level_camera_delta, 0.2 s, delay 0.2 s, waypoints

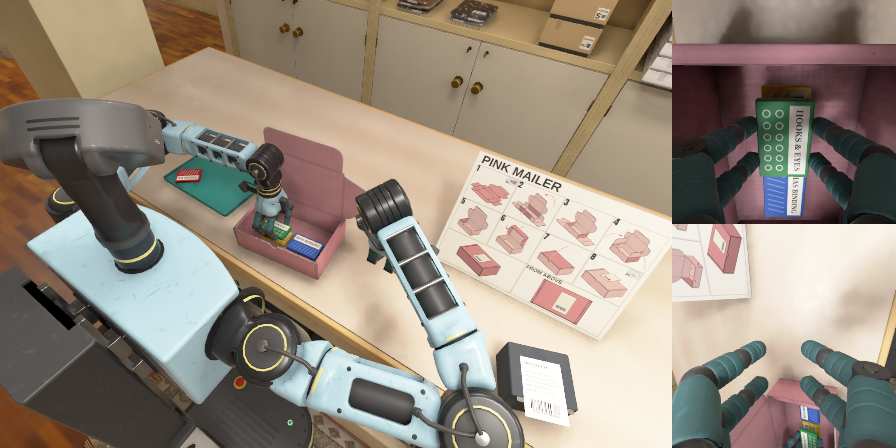R 131 591 454, 24 91 35, -51 42 -75, 29, tips 18 -23 131, 19 23 131, -19 23 131, -19 -23 131. L -151 755 649, -1 100 0, 45 1 89, 44, tips 18 31 131, 19 -30 131, -19 -30 131, -19 30 131. Base. Camera 1701, 2 75 66, 100 -2 0

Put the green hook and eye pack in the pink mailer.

R499499500499500500499t500500500i500500500m500500500r500500500 L500514499500499499485t500496499i500508499m500508498r500491498 B500500500
